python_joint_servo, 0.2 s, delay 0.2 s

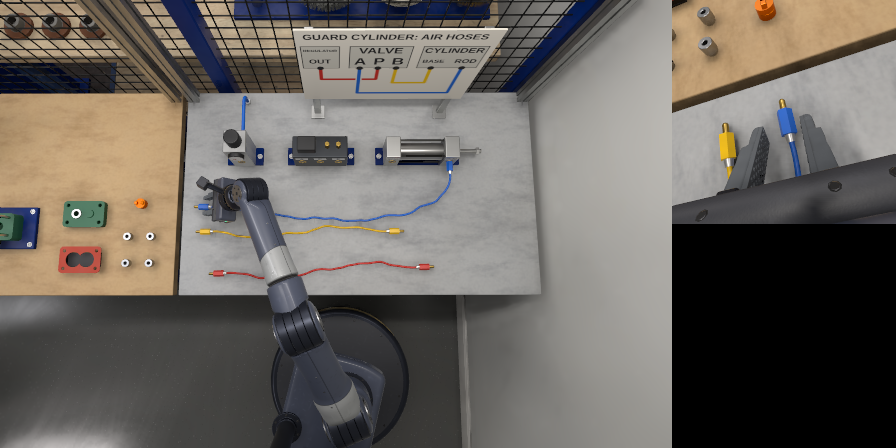R joints -36 56 40 43 71 -77, 518 514 38, -17 67 -72, 97 23 -2, 33. Torso joints 331. Base. Camera 412 117 1125, 13 3 -99, 24 -97 0
arm.servo_j([-0.633, 0.971, 0.705, 0.747, 1.235, -1.339])
arm.gripper.move(0.033)
torso.move(0.331)
base.move(0.000, 0.000, 0.000)

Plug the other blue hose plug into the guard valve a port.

arm.servo_j([-0.652, 1.010, 0.692, 0.752, 1.200, -1.344])
